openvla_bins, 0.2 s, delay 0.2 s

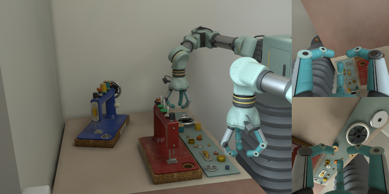R 154 48 1506, 3 96 29, 98 -8 18, 36, tips 0 -26 133, 23 13 132, -23 13 133. L 274 165 930, 3 96 29, -91 14 -38, 33, tips 0 24 133, 21 -12 132, -21 -12 132. Base. Camera 600, -3 -96 -29

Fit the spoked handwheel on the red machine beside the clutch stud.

135 142 143 128 129 128 66 128 128 128 128 128 128 128 128 128 128 128 128 128 128 128 60 128 128 128 128 128 128 128 128 128 128 128 128
